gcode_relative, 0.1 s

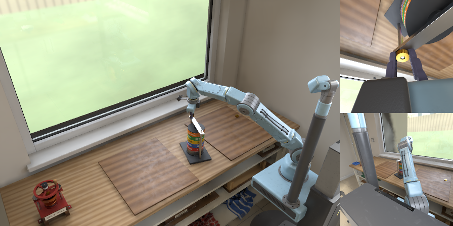R 601 329 233, 0 0 -100, -63 78 1, 24. Base. Camera -533 1281 1241, 68 -47 -56, -57 -82 -1

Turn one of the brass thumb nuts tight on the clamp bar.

G91 G1 X0.0 Y0.0 Z0.0 A0.0 B0.0 C0.0 S34.7
